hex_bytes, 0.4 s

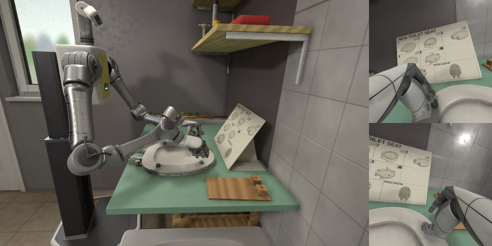R 94 424 828, 35 89 30, 90 -23 -36, 19, tips 15 26 134, 16 76 136, 7 47 80, -11 43 71. L 97 424 1026, 35 88 -32, -91 24 -34, 0, tips 22 -48 88, 19 -54 135, 7 -47 82, -11 -43 72. Base. Camera 1281, 1 30 95, 100 -2 0

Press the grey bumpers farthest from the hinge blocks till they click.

800800800800800800BAD8BDBA868587CBA06B57D7D02A2E7B3BC7AAB800800800800800800FFF800800800800800800800800800800800800800800800
